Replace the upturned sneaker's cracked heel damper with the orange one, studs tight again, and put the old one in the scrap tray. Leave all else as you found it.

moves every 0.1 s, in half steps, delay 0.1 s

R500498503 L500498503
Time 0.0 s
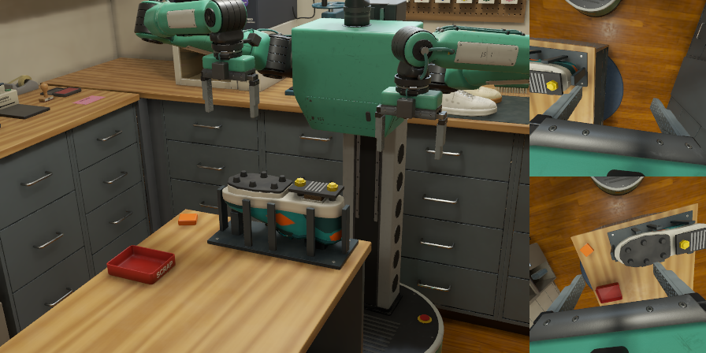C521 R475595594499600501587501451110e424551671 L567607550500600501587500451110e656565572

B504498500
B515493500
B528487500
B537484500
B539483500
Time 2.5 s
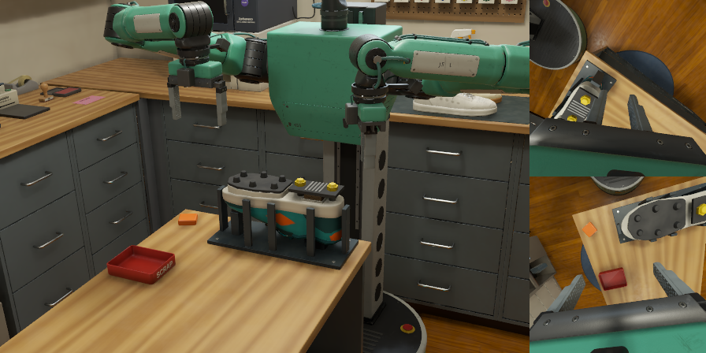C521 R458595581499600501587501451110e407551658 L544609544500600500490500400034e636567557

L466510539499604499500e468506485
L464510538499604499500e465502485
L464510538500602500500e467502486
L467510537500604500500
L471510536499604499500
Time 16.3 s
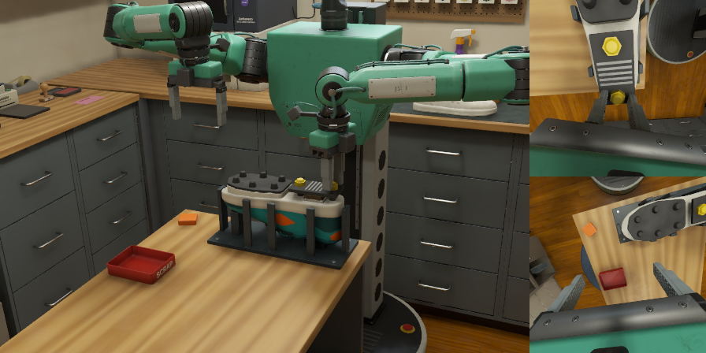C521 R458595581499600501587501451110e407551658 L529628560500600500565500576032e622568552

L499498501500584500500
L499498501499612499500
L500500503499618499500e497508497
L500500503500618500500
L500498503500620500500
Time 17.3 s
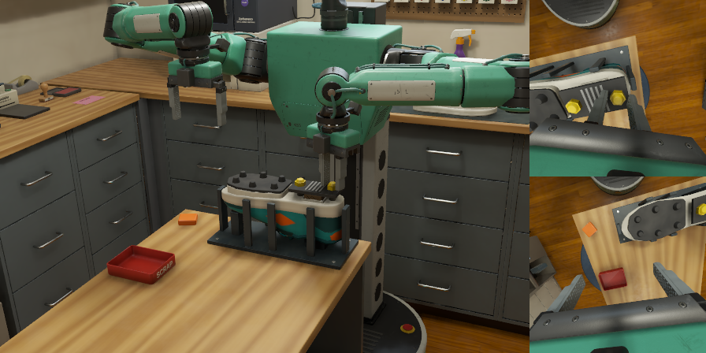C521 R458595581499600501587501451110e407551658 L529628560500600500558500419032e622572551

L501498501499618499500
L500498503499620499500
L500500503499618499500e497510497
L500498503499620499500
L500498503500620500500
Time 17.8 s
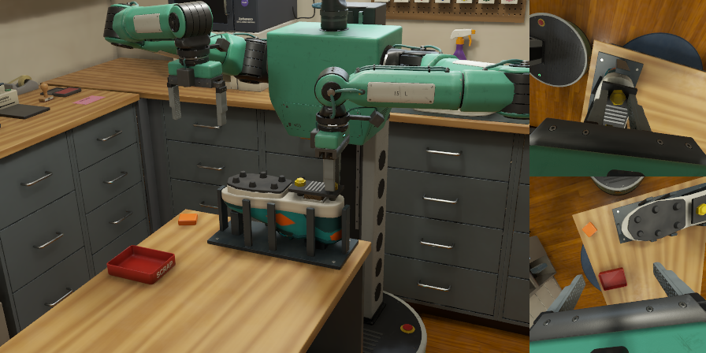C521 R458595581499600501587501451110e407551658 L529628560500600500455500411032e621575551

L500498503501620499500e497510497
L500498500499618499500
L500498503499618499500
L500500503499620499500e499504499
L500498503500620500500
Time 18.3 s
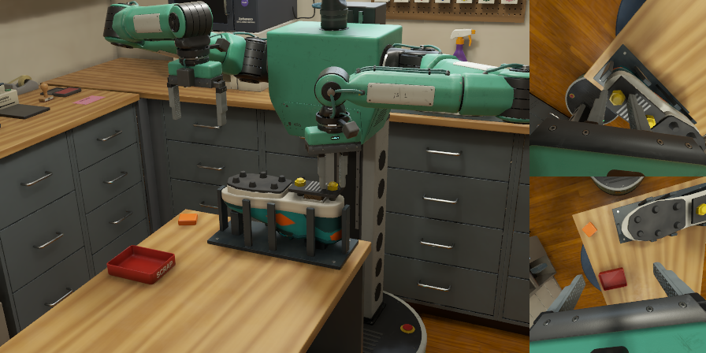C521 R458595581499600501587501451110e407551658 L529628560500600500400500499032e621578550

L500498503500618500500
L500498503500618500500
L501498501499616499500e496504499
L501498501499580499500
L500498503500534500500
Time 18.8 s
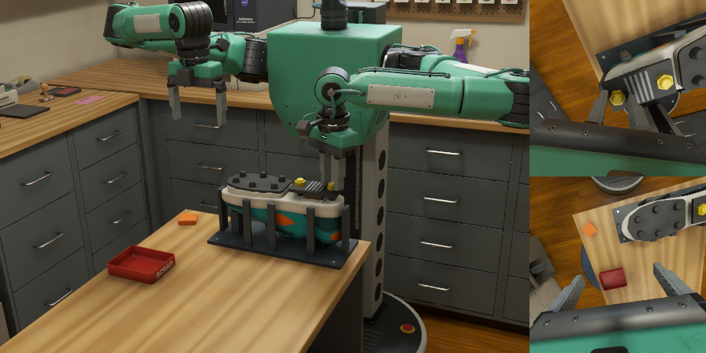C521 R458595581499600501587501451110e407551658 L529628560500600500452500588032e621579550

hold
hold
L499498501500500500468
hold
L500498503
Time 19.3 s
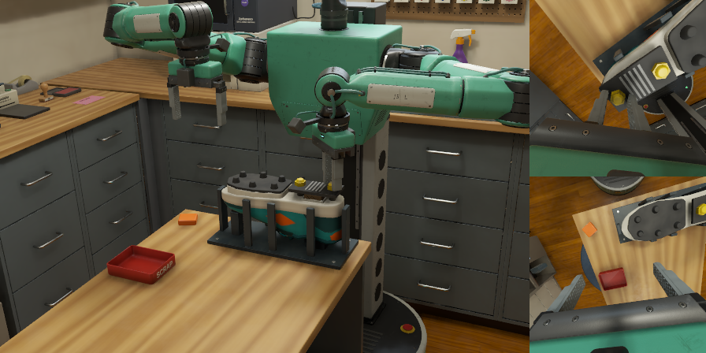C521 R458595581499600501587501451110e407551658 L529628560500600500466500594022e621579550

hold
L500498503500496500500
L500498503500460500500
L500498503500414500500
L500498503500388500500e500490500
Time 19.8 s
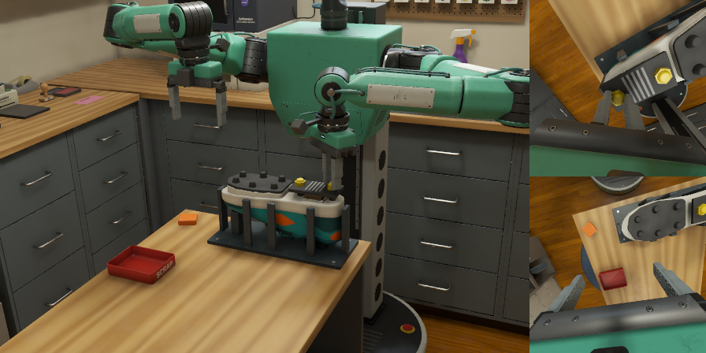C521 R458595581499600501587501451110e407551658 L529628560500600500448500586021e621579550

L500498503499382501500
L500498503499382501500
L500498503501380501500
L500498503501380501500e497494500
L500498503500380503500
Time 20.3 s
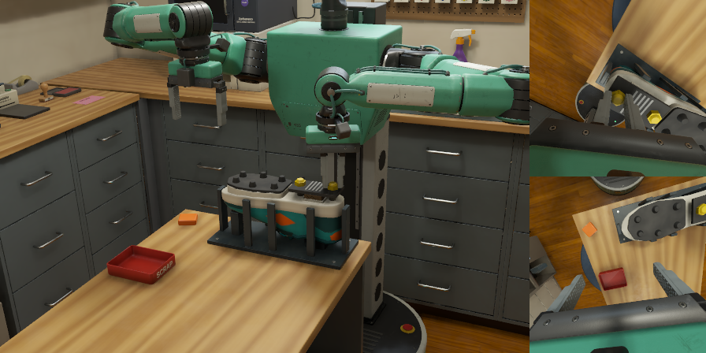C521 R458595581499600501587501451110e407551658 L529628560501600500400501495021e621578550

L500498503499380501500e499488501
L500498503500382503500
L499498501500382503500
L499498501500380503500e497494500
L499498501501380501500
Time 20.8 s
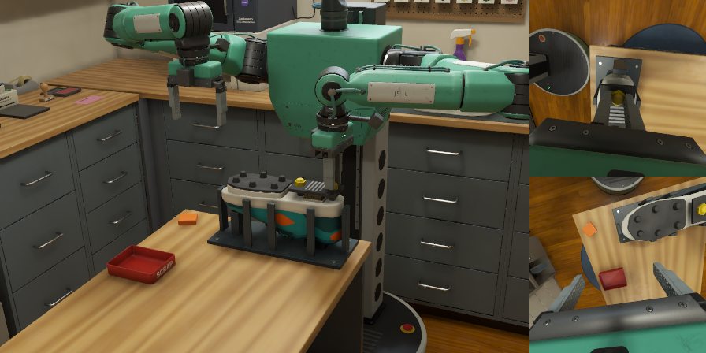C521 R458595581499600501587501451110e407551658 L529628560500600500458500409021e621575551

L499498501499380501500e497490500
L499498501499382501500
L499498501499382501500e499488501
L500498503500380500500
L500498503499380501500
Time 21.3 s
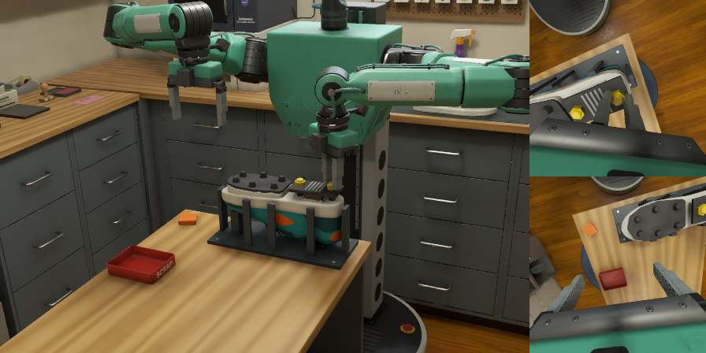C521 R458595581499600501587501451110e407551658 L529628560500600500561500421021e621572551

L500498503499382501500e499488501
L500498503500380500500
L500498503500380500500
L500498503500382500500
L500498503500382500500e497490500
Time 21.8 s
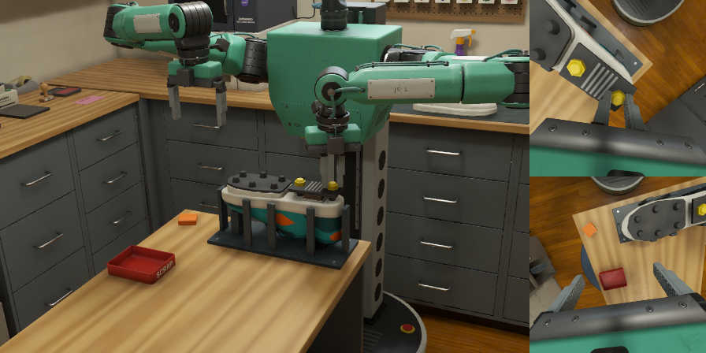C521 R458595581499600501587501451110e407551658 L529628560500600500598500518021e621570551

L501498501499382501500
L501498501500418500500
hold
L501498501500494500500
hold
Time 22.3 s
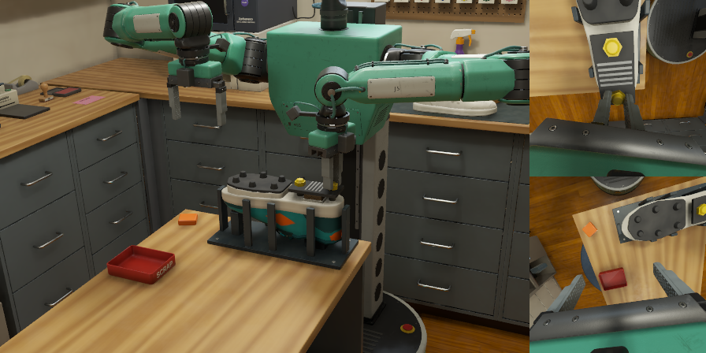C521 R458595581499600501587501451110e407551658 L529628560500600501565500576021e621568552

L503498503499500499511
hold
hold
hold
L499498501500502500500
L499498501500538500500e496500499
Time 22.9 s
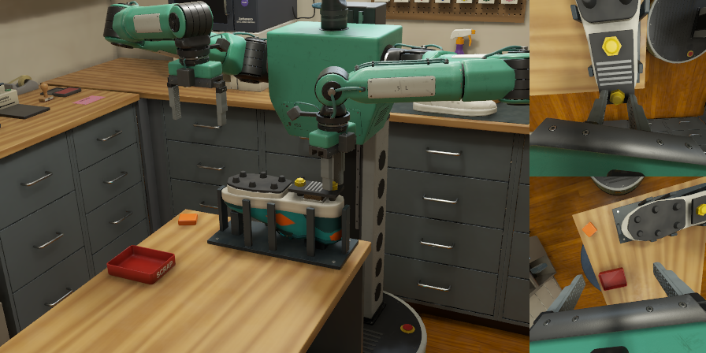C521 R458595581499600501587501451110e407551658 L529628560500600500565500576032e622568552

L499498501500586500500
L499498501500612500500
L500498503500618500500e497510497
L500500503500620500500
L500498503499620499500
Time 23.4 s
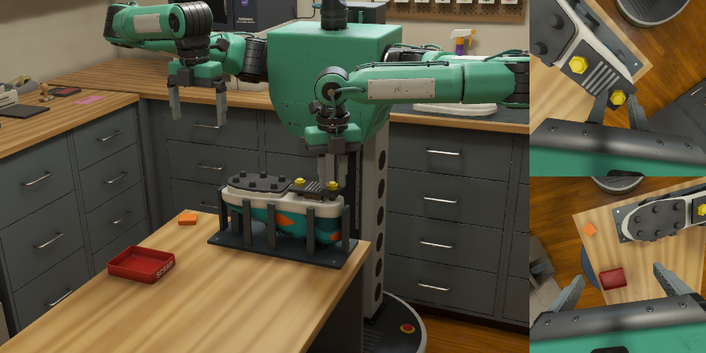C521 R458595581499600501587501451110e407551658 L529628560500600500600500504032e621570551

L500498503499620499500e497510497
L500498503499618499500
L500498503500620500500
L500498503501620499500e497508497
L501498501499620499500
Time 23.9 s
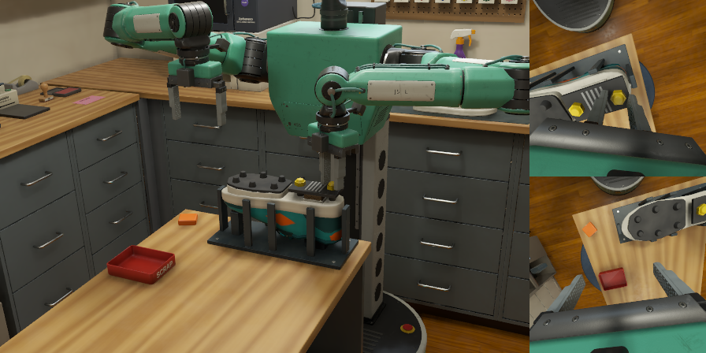C521 R458595581499600501587501451110e407551658 L529628560500600500549500413032e622573551

L500500503499620499500
L500500503499620499500e497512497
L500498503499618499500
L500498503499618499500e499504499
L500498503500618500500
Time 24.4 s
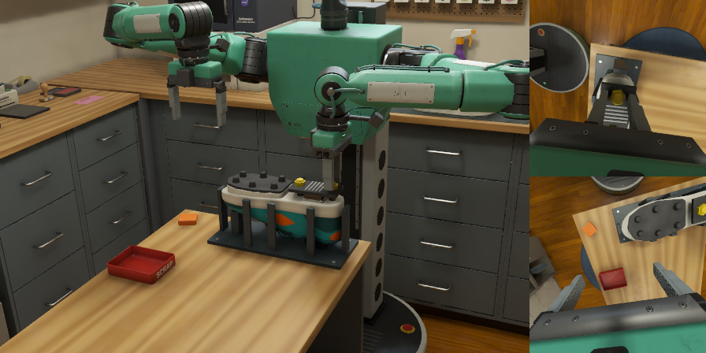C521 R458595581499600501587501451110e407551658 L529628560500600500445500416032e621575551

L500498503500620500500
L501498501499620499500e497512497
L501498501499620499500
L500498503499620499500e496504499
L500500503499618499500
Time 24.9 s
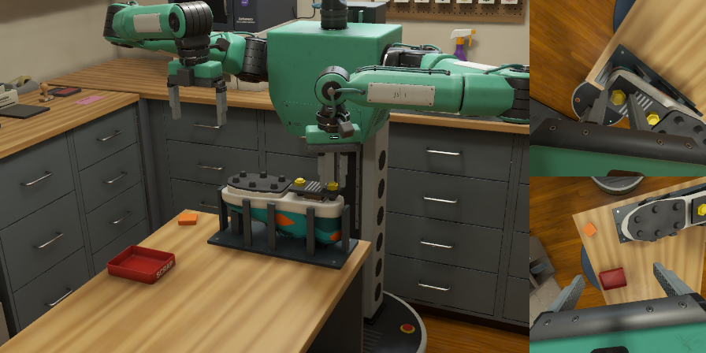C521 R458595581499600501587501451110e407551658 L529628560500600500401500510032e621577550

L500498503500620500500
L500498503501618499500e497510497
L501498501499616499500
L499498501499580499500
L500500503500534500500
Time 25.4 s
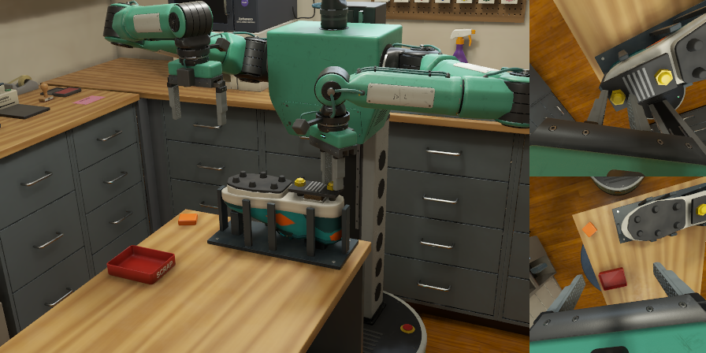C521 R458595581499600501587501451110e407551658 L529628560500600500460500591032e621579550

R500498503 L500498503
L500498503500500500500
L500498503500500500468
hold
hold
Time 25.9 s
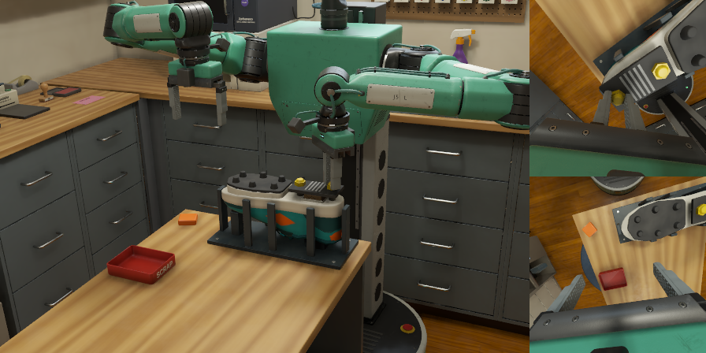C521 R458595581499600501587501451110e407551658 L529628560500600500466500594021e621580550

hold
L500498503500496500500
L500498503500460500500e497492500
L500498503499414501500
L500498503499388501500
L500498503500382500500e497490500
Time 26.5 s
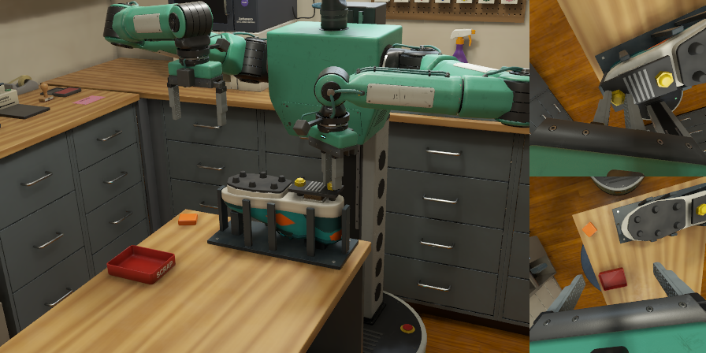C521 R458595581499600501587501451110e407551658 L529628560500600500440500580021e621579550

L500498503501382501500
L500498503500382500500
L500498503499380501500
L500498503499382501500e500492500
L500498503500380500500
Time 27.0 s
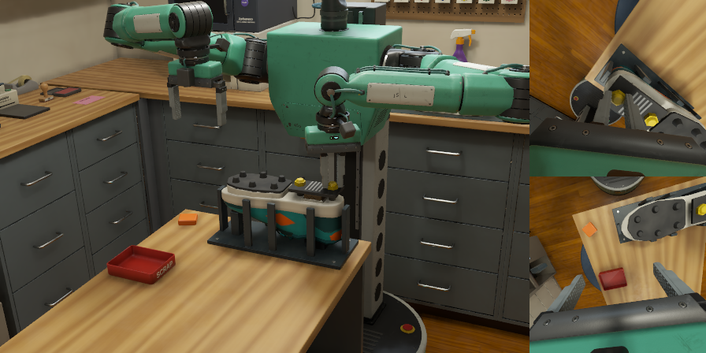C521 R458595581499600501587501451110e407551658 L529628560500600500401500485021e621577550

L499498501501380501500e497490500
L499498501501380501500
L500498503499380501500
L500498503499380501500e499490501
L499498501499382501500
